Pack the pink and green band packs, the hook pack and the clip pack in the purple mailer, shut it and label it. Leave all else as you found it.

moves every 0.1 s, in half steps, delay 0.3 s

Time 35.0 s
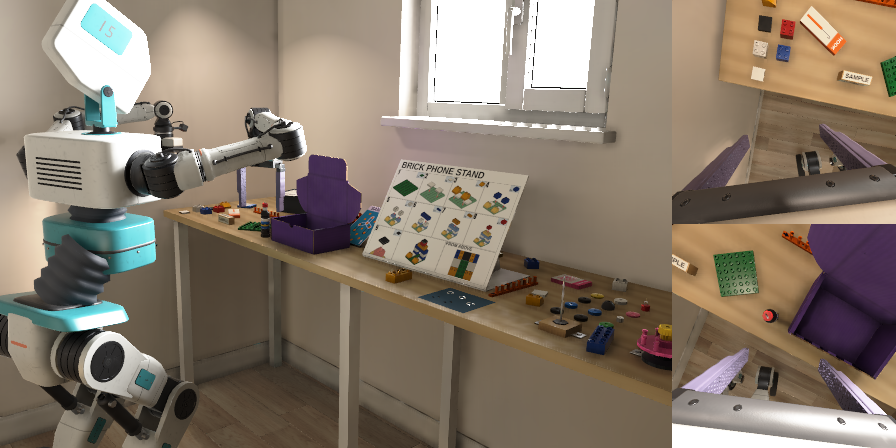C512 R444589728500600500586500450128e470532658 L353587804500600500586500450128e287530769

hold
R500496500 L500494500
R500482500e500482500 L500482500e500482500
R500464500e500464500 L500466500e500464500
R500452500e500456500 L500454500e500456500
R500448500e499454502 L500448500e503454499
R500452500e499456502 L500452500e503456499
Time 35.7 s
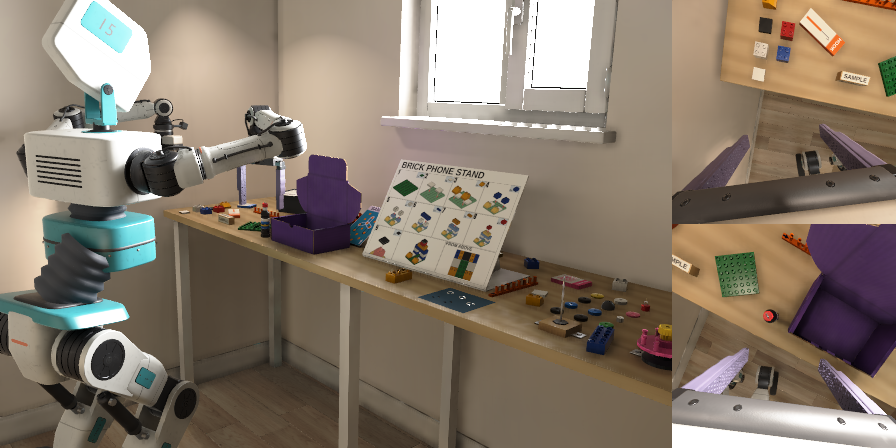C512 R444585728500600500586500450128e470528658 L353583804500600500586500450128e287526769

R500460500e500460500 L500458500e500460500
R500462500e500460500 L500462500e500460500
R500464500e500460500 L500466500e500462500
R500474500e501466498 L500476500e497468501
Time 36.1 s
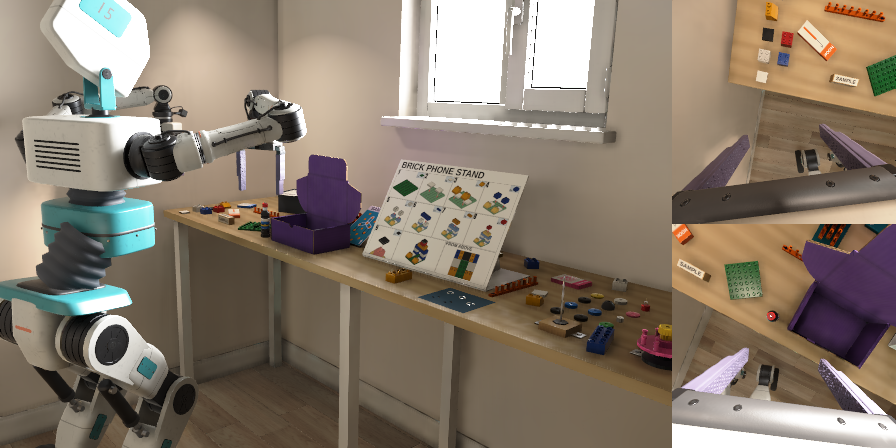C512 R444574728500600500586500450128e470519658 L353572804500600500586500450128e288517769

L500490500
hold
hold
L500498500
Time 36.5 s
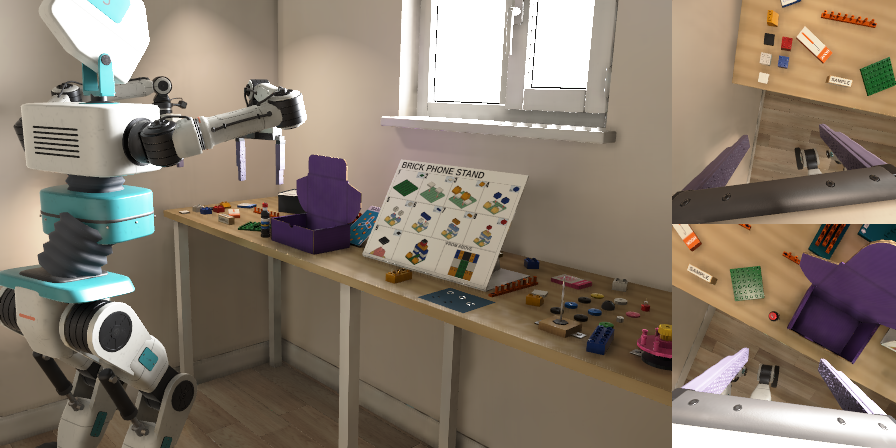C512 R444569728500600500586500450128e470512658 L353567804500600500586500450128e287510769

hold
L501500494
L505502473
L509504447
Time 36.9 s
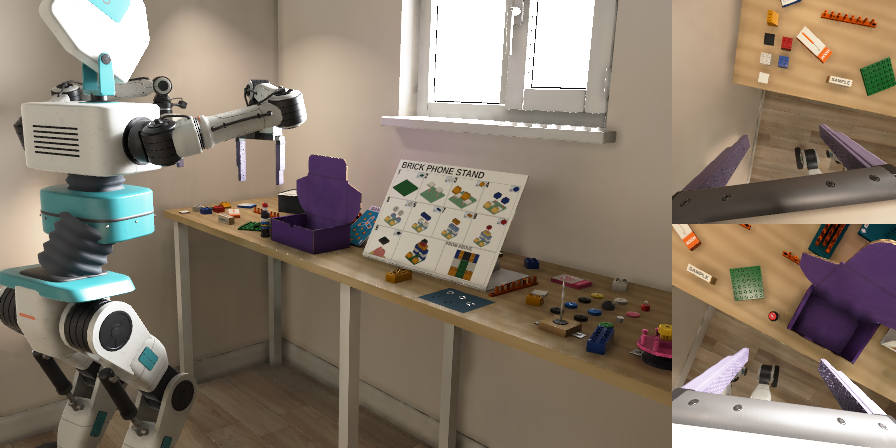C512 R444569728500600500586500450128e470512658 L353567804500600500586500450128e287511769

L514504424
L518506410
L519508406e495488497
L517508405
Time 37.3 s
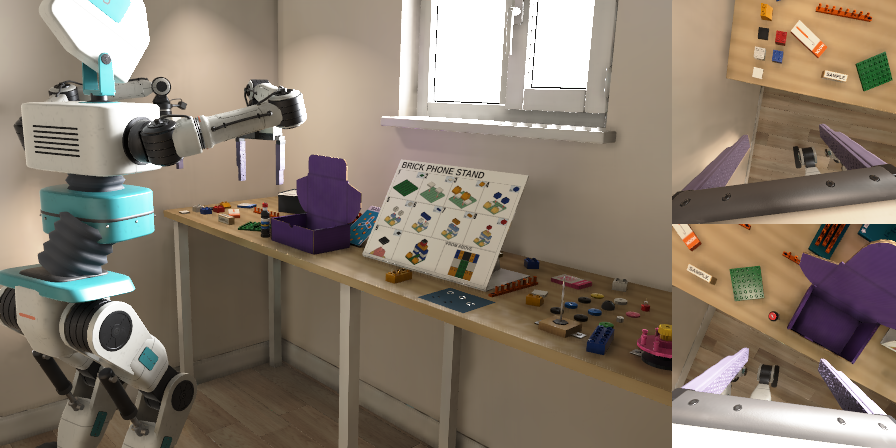C512 R444569728500600500586500450128e470512658 L355568794500600500587500450128e285510769

L518508403
L520508404
L519506408
R500500500 L518506415
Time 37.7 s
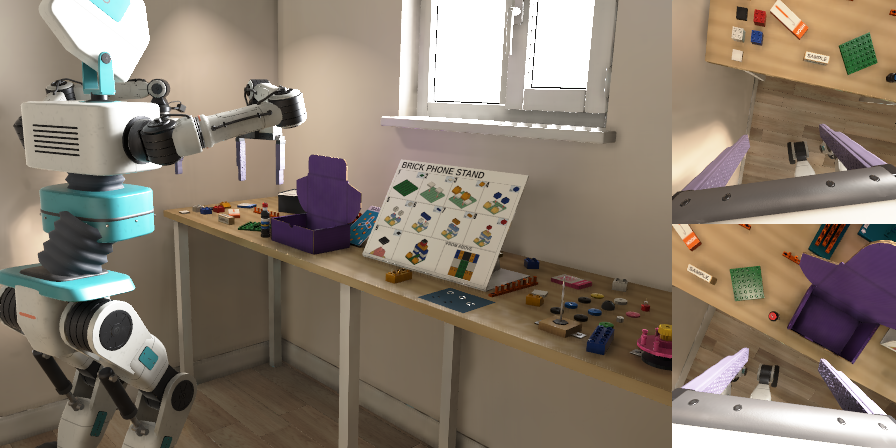C512 R444569728500600500586500450128e470512658 L359570773500600501587500450128e284508768

L513506433
L510504454
L504502479
hold
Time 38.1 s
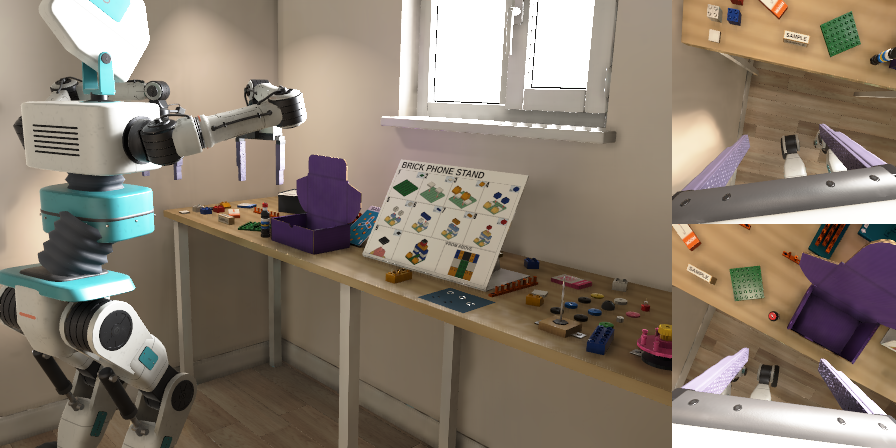C512 R444569728500600500586500450128e470512658 L363571755500600501587500450128e289507768

hold
L500500500
B501500496
B505500487
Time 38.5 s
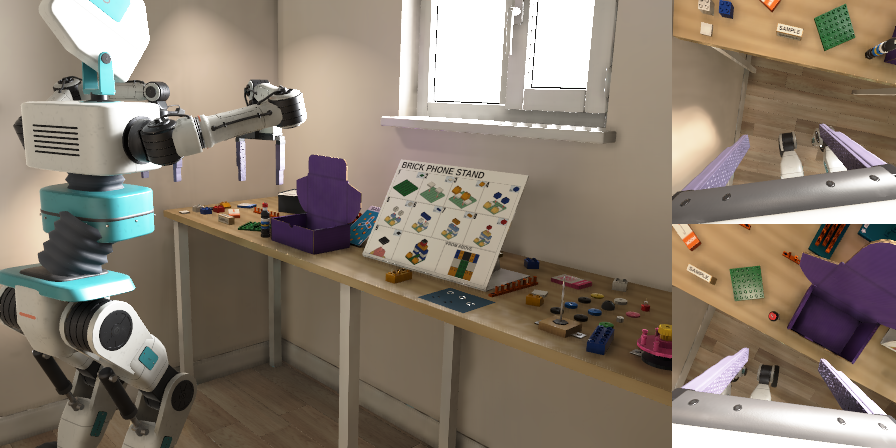C512 R444569728500600500586500450128e470512658 L363572752500600500587500450128e290507768

B509500475
B513500464
R503500499 B516499454
R501500498 B520499445
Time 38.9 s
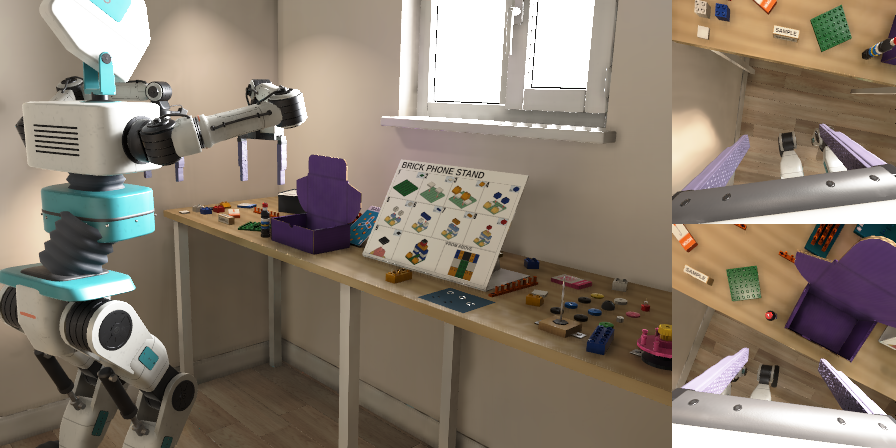C512 R448569726500600500584500446128e471512655 L368571753500600500584500447128e296507772

L503500499 B523499437
B525498430
R501500498 B526498426
B527498424
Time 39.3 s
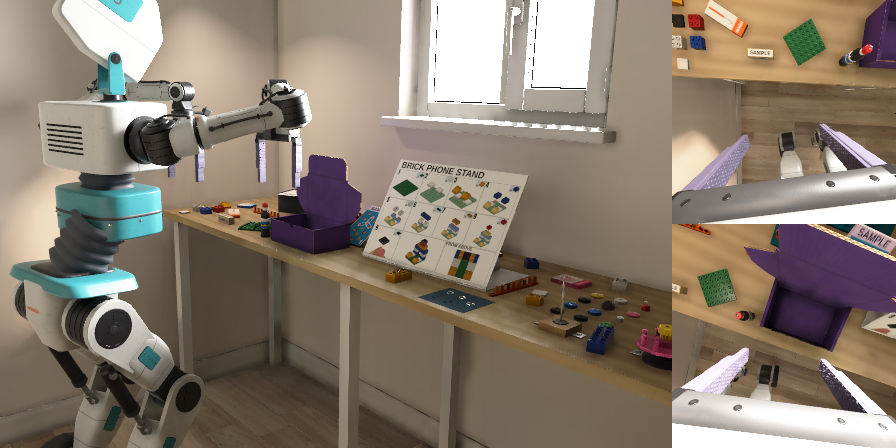C512 R461569716500600500576500435128e474512645 L385571754500600500576500435128e312507781

B527498423
B527498424
B526498427
B524498432
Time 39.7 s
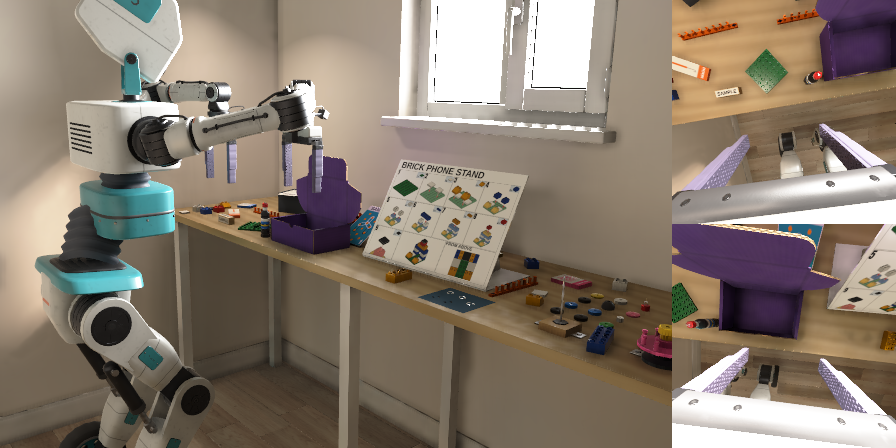C512 R479569696500600500560500420128e476512624 L414572750500600500560500420128e348507793

B521499439
B518499447
R499500502 B516499456
B512500466
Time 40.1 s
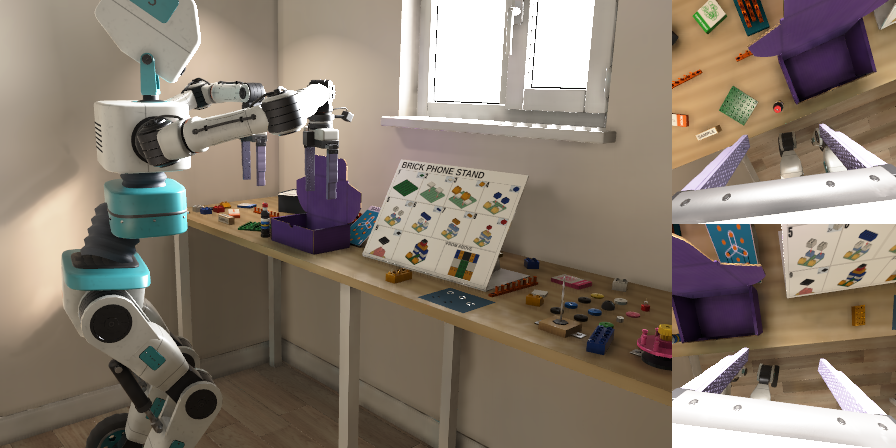C512 R492569674500600500541500409128e473512604 L440572741500600500541500409128e386507797

B508500478
R499498502 B504500489
R499498502 L499498502
L499500502
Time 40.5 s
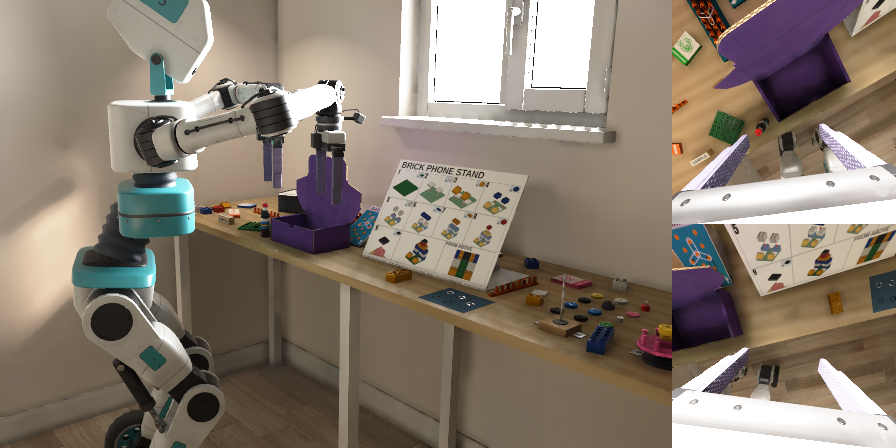C512 R497569661500600500529500404128e468512592 L454572733500600500529500404128e410507795

R499500502
hold
L500500500
hold
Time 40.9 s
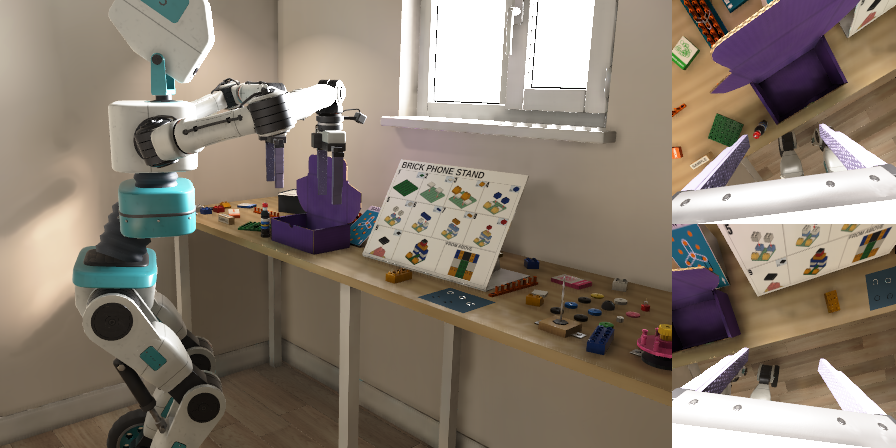C512 R497569660500600500528500404128e468512591 L454571733500600500528500404128e413507795

hold
L490504524500512500460
L477510552500524500460
L465514575500534500460
L459516590500542500500
L455518595500544500460
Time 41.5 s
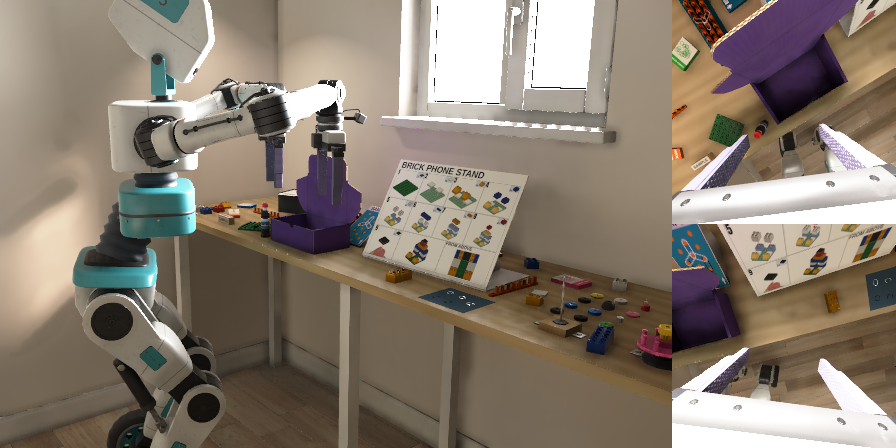C512 R497569660500600500528500404128e468512591 L454572735500600500525500403128e411507797

L454520596502544501466e406530545
L454520596502546501500e405530535
L456518597502546501500e405534528
L454518596502546501500e406532519
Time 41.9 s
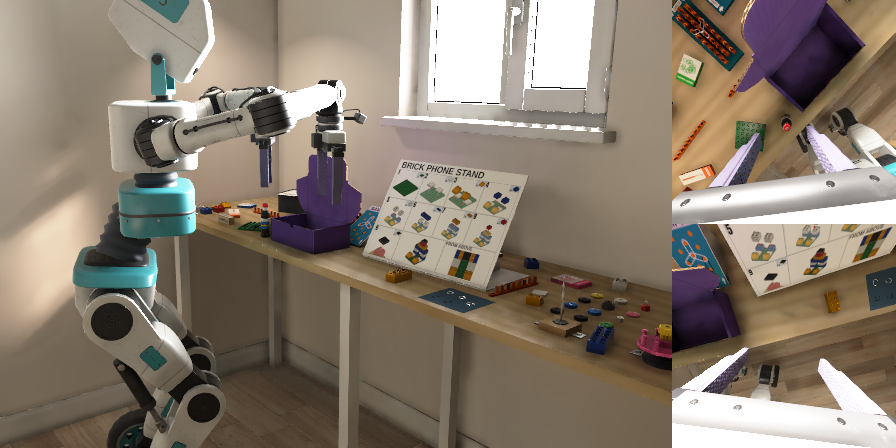C512 R497569660500600500528500404128e468512591 L445575753500600499496499400076e394515809

L455518595502546501500
L455518595502546501500
L456518597502546501500
L456518597503546499500
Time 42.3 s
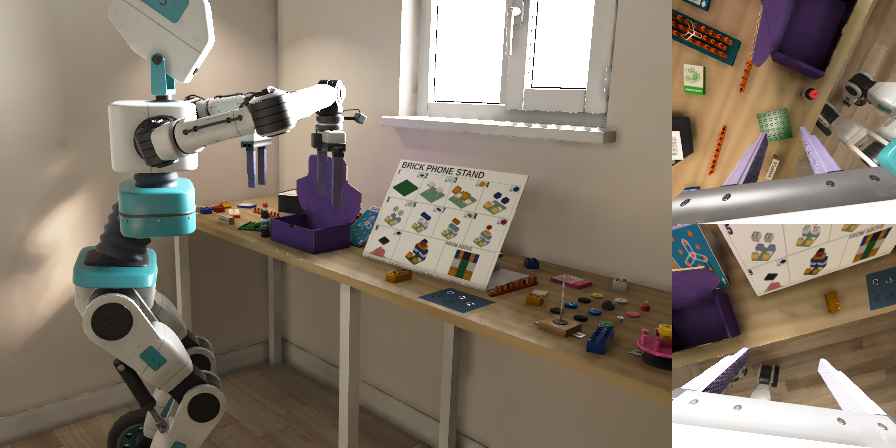C512 R497569660500600500528500404128e468512591 L434580777500600499458499409060e367524816

L454518596503546499500
L455518595502546501500
L457518596502546501500
L456520597502546501500
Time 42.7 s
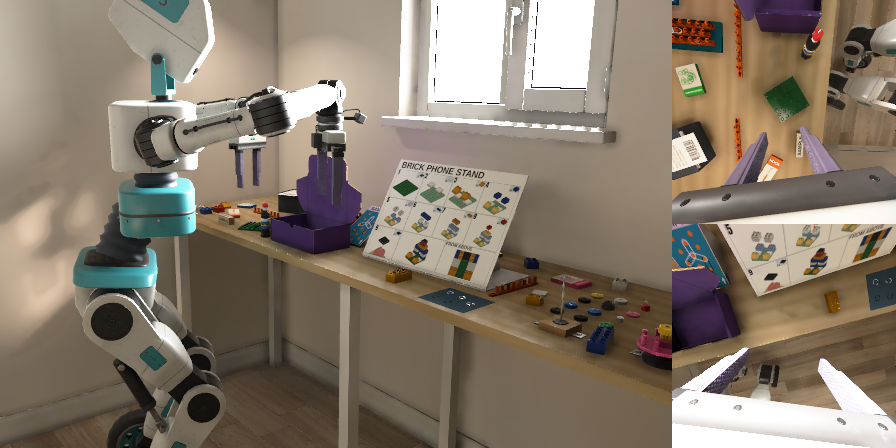C512 R497569660500600500528500404128e468512591 L424584798500600500430500429060e349530814

L455520595501546498500
L459528590501548498500e471512487
L465538579503546499500e477510491
L477554556503528499500e487506494
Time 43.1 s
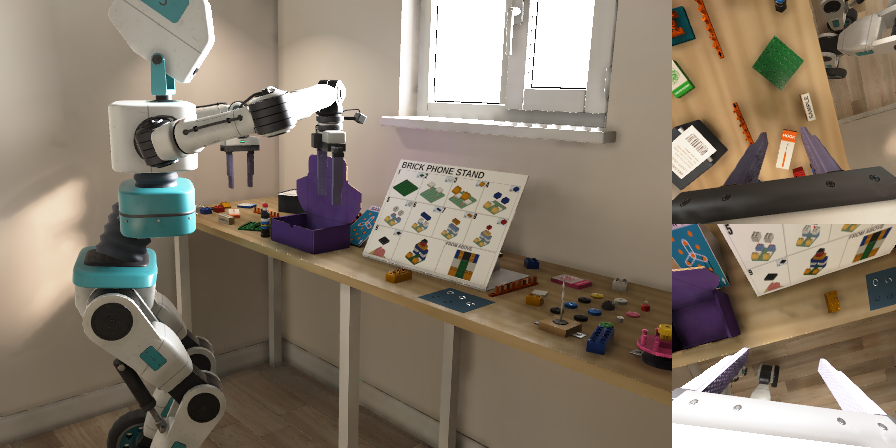C512 R497569660500600500528500404128e468512591 L415588816500600499412499452060e341532812

L487564529502510501500e495504497
L494562513
L500552504
L500530500
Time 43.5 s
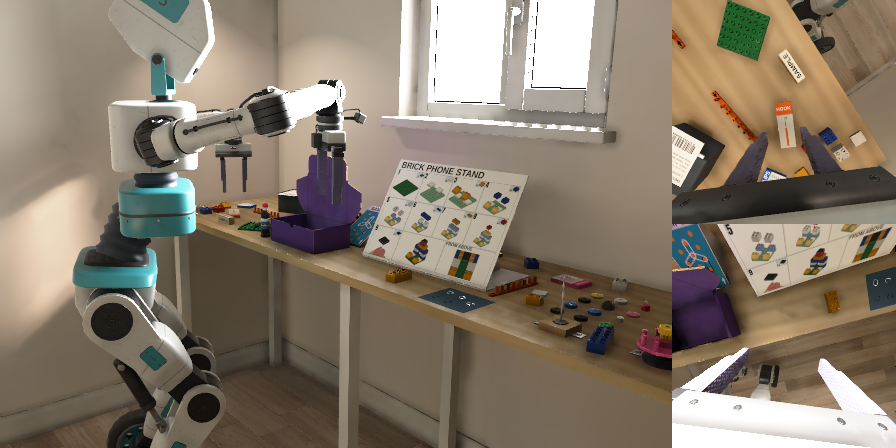C512 R497569660500600500528500404128e468512591 L407596833500600499402500480060e336534810

hold
L501500498
L500500500
L500502500500500500491
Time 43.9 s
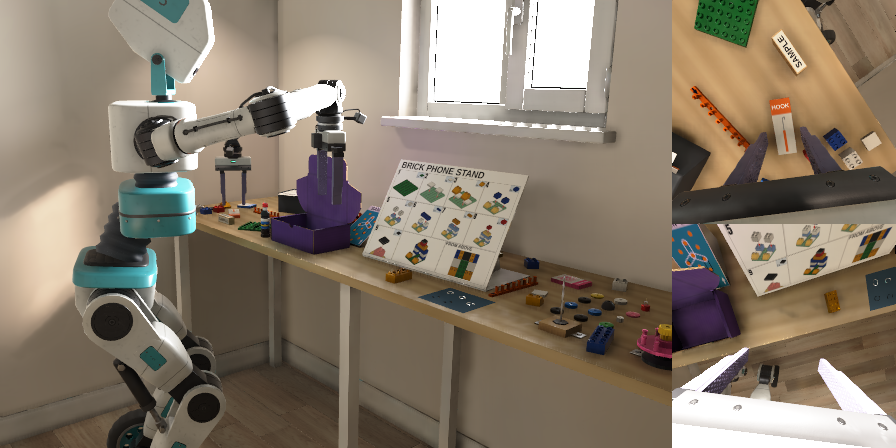C512 R497569660500600500528500404128e468512591 L406607835500600500402500481060e336534810

L501516494
L503532488
L503540492
L500536496
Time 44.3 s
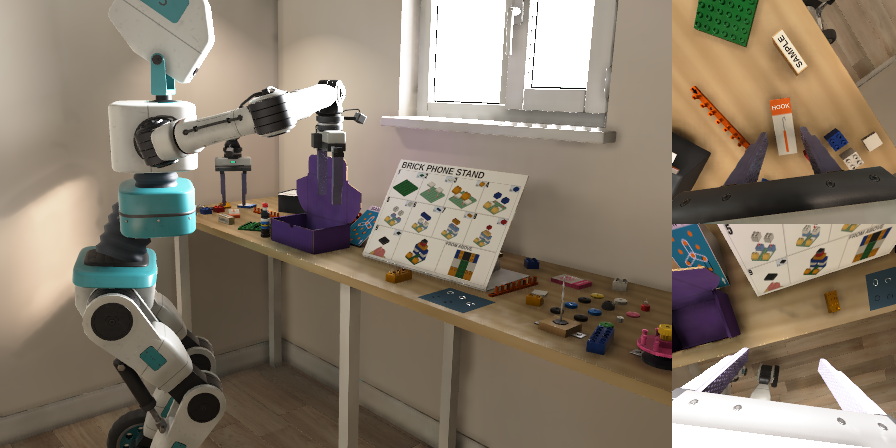C512 R497569660500600500528500404128e468512591 L407608834500600500402500481060e336534810

L500522500
hold
hold
hold
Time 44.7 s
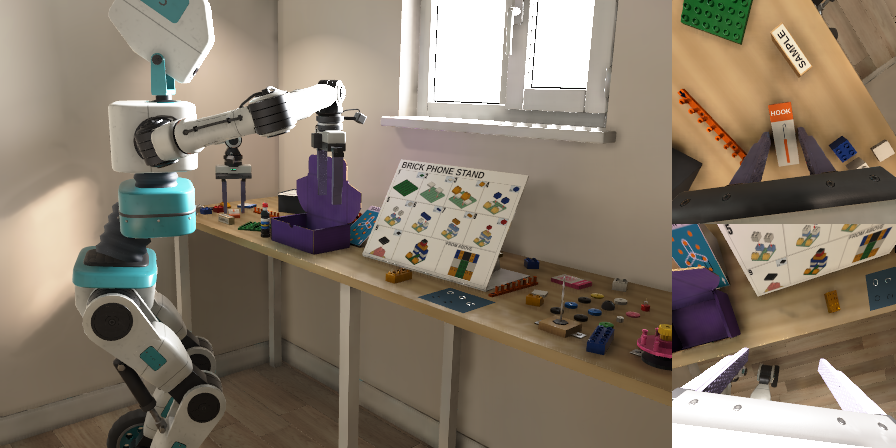C512 R497569660500600500528500404128e468512591 L407615833500600500402500481051e337534810

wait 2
L501500498500500500497
hold
L500500500
hold
L500500500500500500497
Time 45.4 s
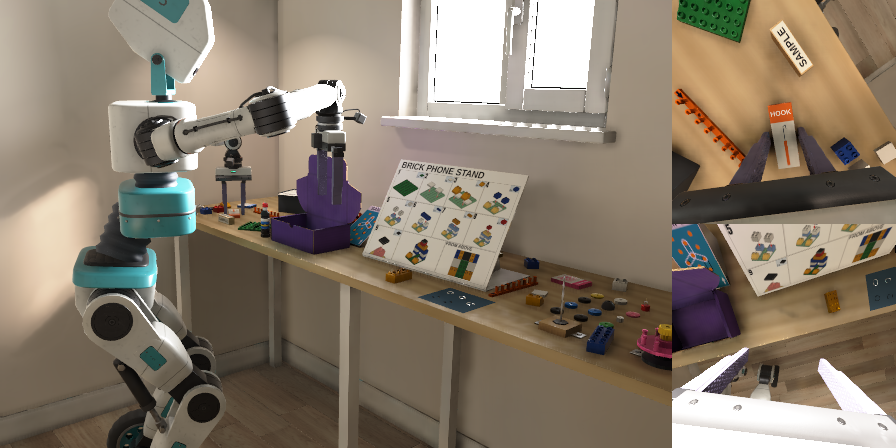C512 R497569660500600500528500404128e468512591 L407616833500600500402500481051e337534810

hold
L500500500500500500497
hold
L500500500500500500497
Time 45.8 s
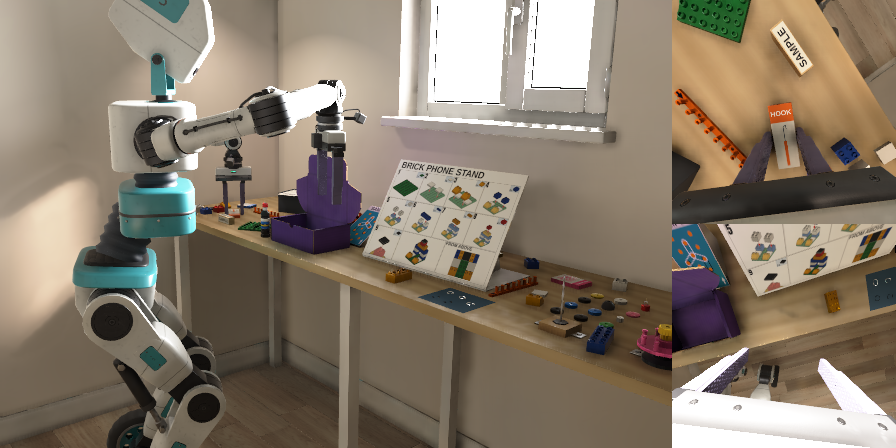C512 R497569660500600500528500404128e468512591 L407616833500600500402500481045e337534810

hold
L500500500500500500497
hold
L500486500
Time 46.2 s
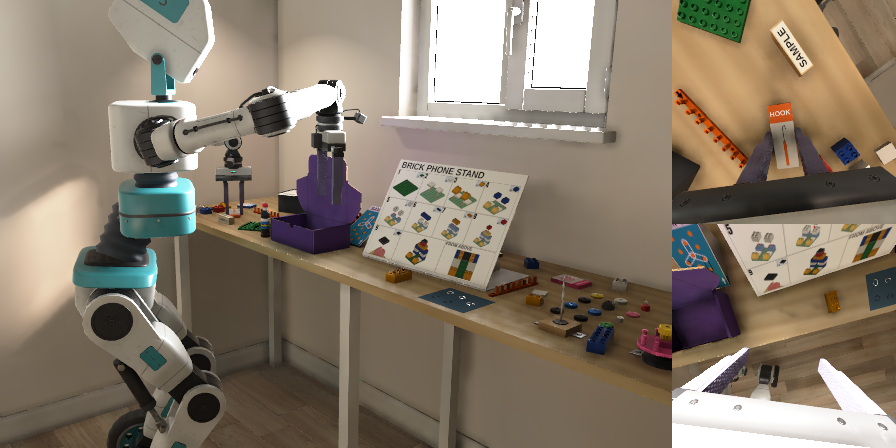C512 R497569660500600500528500404128e468512591 L407616833500600500402500481040e337534810

L500460500500500500497
L502436497
L506422490
L517424473500496500500
L533438450503488499500
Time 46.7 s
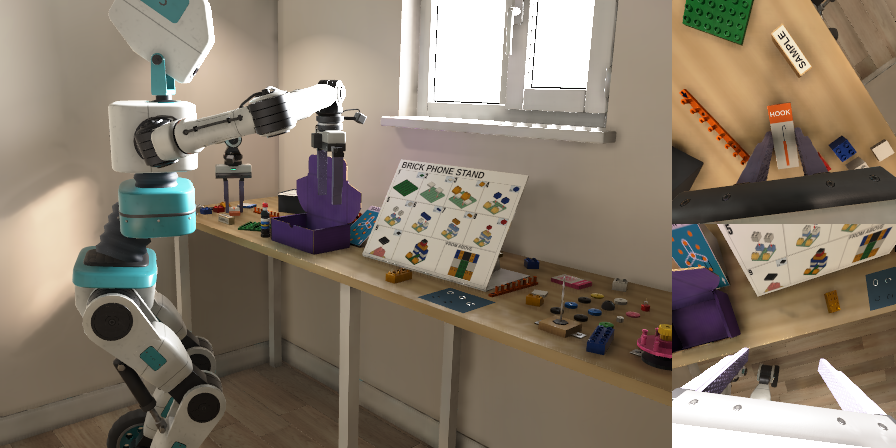C512 R497569660500600500528500404128e468512591 L407612833500600500402500481039e336534810

L547452432503484499500
L554464421503482499500
L559472416504482498500
L561474418506484499500
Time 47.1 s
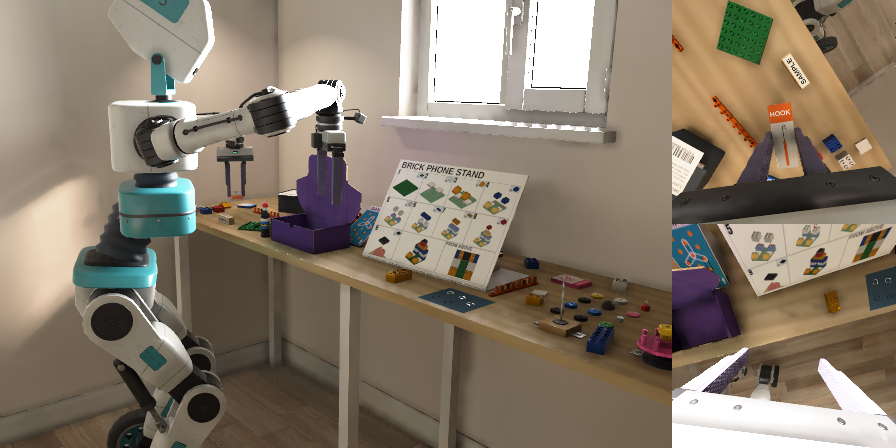C512 R497569660500600500528500404128e468512591 L411596827501600501403501477039e337533811

L561474418504484498500
L561474418504482498500e576476510
L559474416505482496500e580472507
L557476415505484496500e583470502
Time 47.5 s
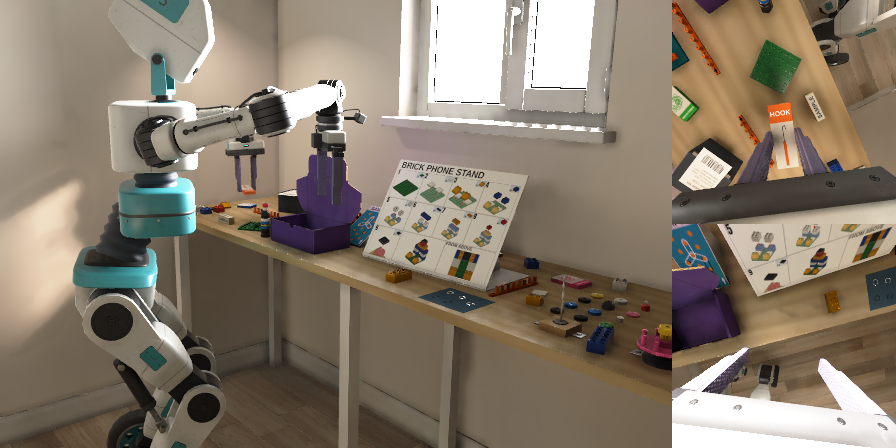C512 R497569660500600500528500404128e468512591 L424589809501600505406503465039e349530814

L554480413503484495500e589468494
L552478412503484495500
L549482410505486496500
L546486406506488494500
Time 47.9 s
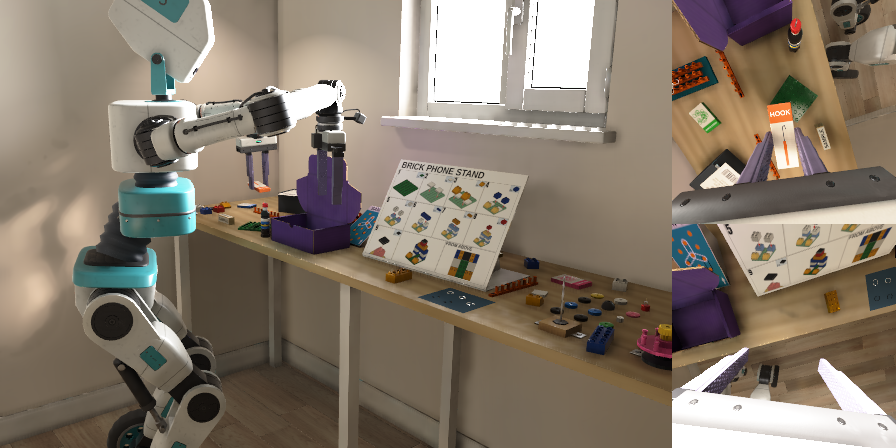C512 R497569660500600500528500404128e468512591 L438583789503599510412508452039e372523815

L549490406504488493500
L551494407503490492500
L555498412502492489500e587478451
L562502416502494489500e584482444
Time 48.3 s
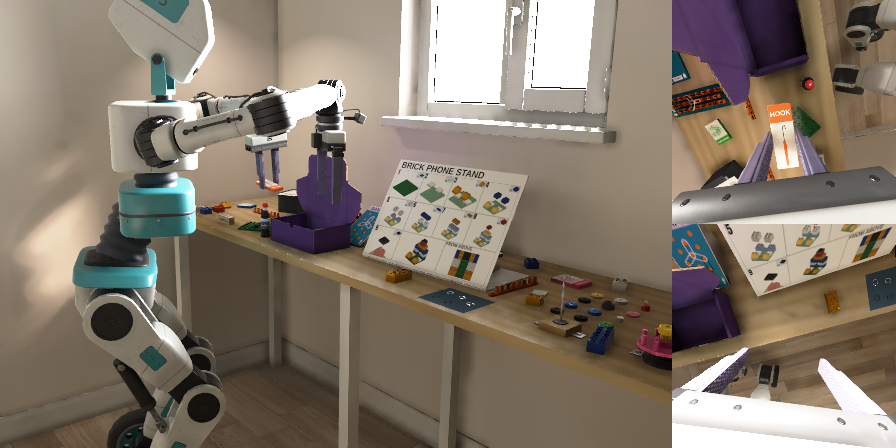C512 R497569660500600500528500404128e468512591 L449579769505599516418513444039e394517809

L568508420501496487500e580490439
L577514425500496486500e570496440
L581520435500498486500
L580528444500500486500
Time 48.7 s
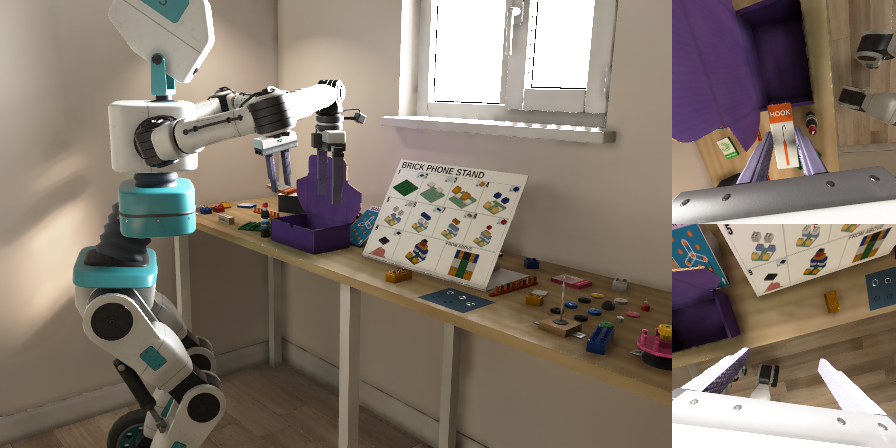C512 R497569660500600500528500404128e468512591 L462579749511598518423520440039e413513797

L560538460498500487500
L530546481
L511538497
L503518502
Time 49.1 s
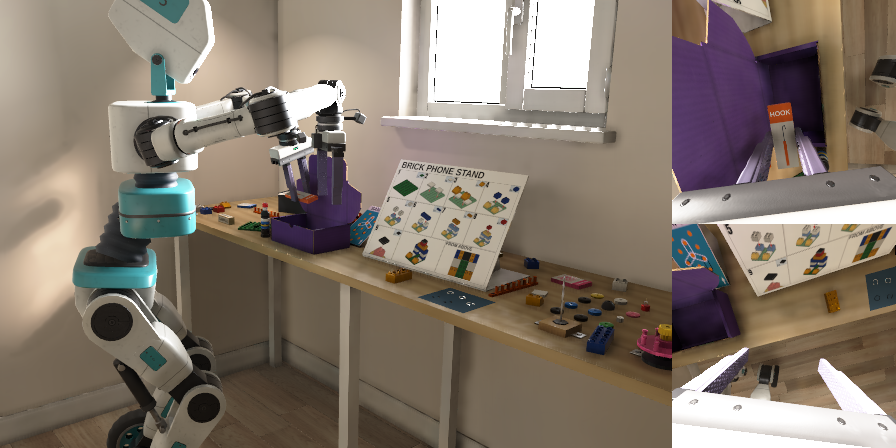C512 R497569660500600500528500404128e468512591 L478584735520596519426528439039e425515785

hold
hold
L500522500
L500546500
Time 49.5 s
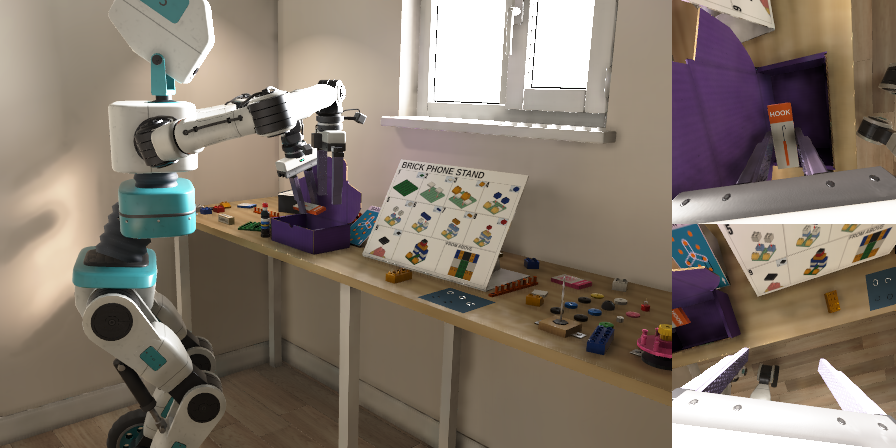C512 R497569660500600500528500404128e468512591 L481591734522596519427529438039e426518785

L500566500e506524499
L500572500501500498500e509528494
L500564500
L498552499
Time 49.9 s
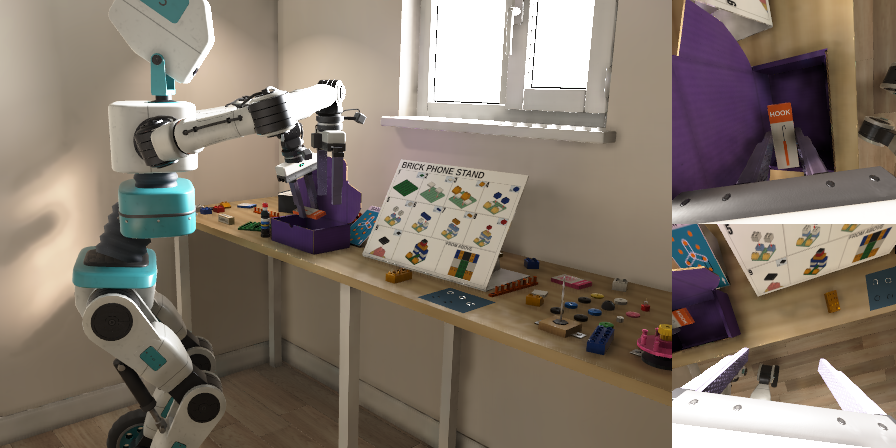C512 R497569660500600500528500404128e468512591 L481596734522596518427529438039e427521785

L500536500
L500524500
L500512500
hold
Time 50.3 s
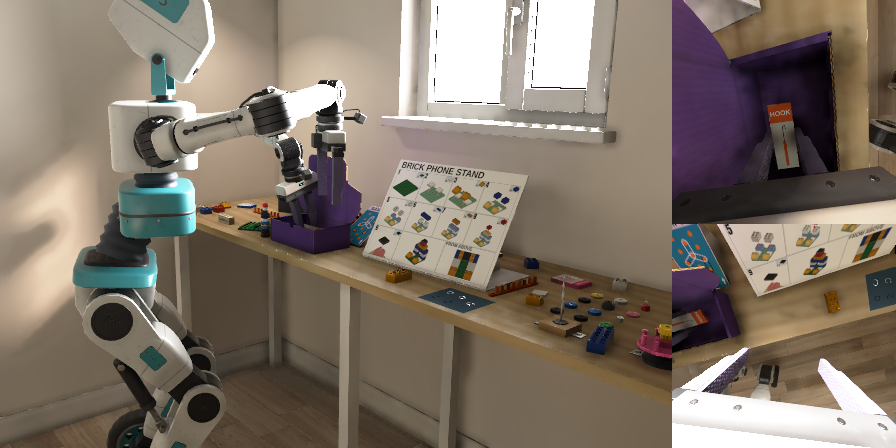C512 R497569660500600500528500404128e468512591 L481611734523596519427530439039e428528784

hold
L500500500500500500511
hold
hold
L498500499
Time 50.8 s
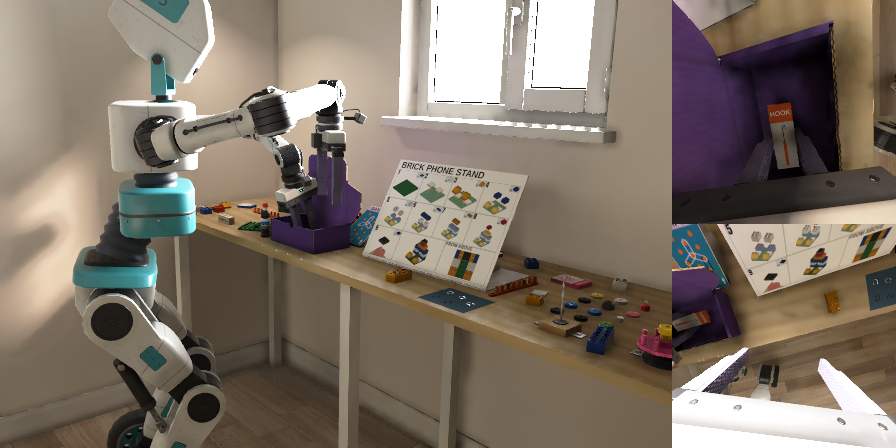C512 R497569660500600500528500404128e468512591 L481613734523595519427530439039e428529784

L498498499
L498476499
L500448500
L502428501
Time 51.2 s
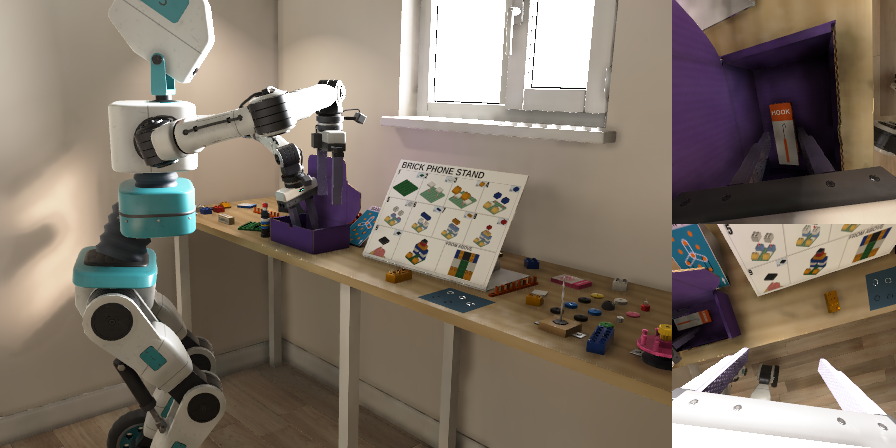C512 R497569660500600500528500404128e468512591 L481613734523596519427530439050e428529784

L500420500
L497414501e491454504
L491416504499500502500e486454508
L469426516491498506500e469464528
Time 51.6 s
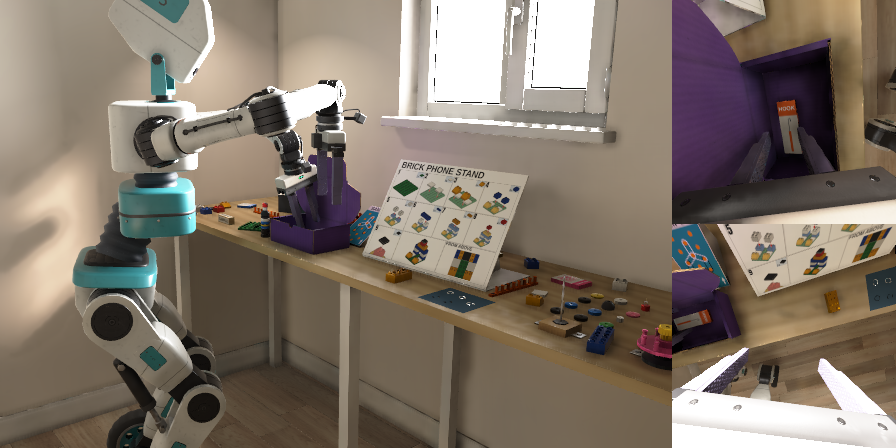C512 R497569660500600500528500404128e468512591 L481601734523595519427530439050e427524785

L444442526484494511500
L423460537479492515500
L415478546478490517500
L418490560479490515500
